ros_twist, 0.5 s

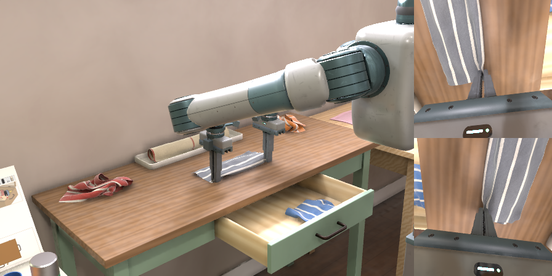R 648 -117 874, 3 0 -100, 100 -1 3, 3. L 654 147 874, 4 0 -100, -100 1 -4, 6. Base. Camera -589 1182 1622, 73 -59 -34, -64 -77 -4

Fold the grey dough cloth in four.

right_twist: {linear: {x: 0.004, y: 0.001, z: 0.016}, angular: {x: 0.00, y: 0.01, z: 0.00}}
right_gripper: {position: 0.001}
left_twist: {linear: {x: 0.002, y: 0.000, z: 0.016}, angular: {x: 0.00, y: 0.00, z: 0.00}}
left_gripper: {position: 0.008}
cmd_vel: {linear: {x: 0.000, y: 0.000}, angular: {z: 0.000}}
